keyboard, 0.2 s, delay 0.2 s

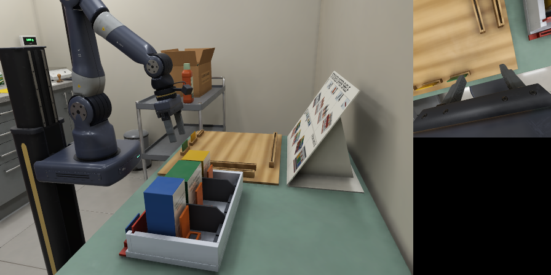R -104 293 912, 20 98 -6, -25 -1 -97, 74. Base. Camera 1254, -1 32 95, 100 3 0

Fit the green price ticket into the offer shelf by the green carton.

> d4 f10 w24 z3
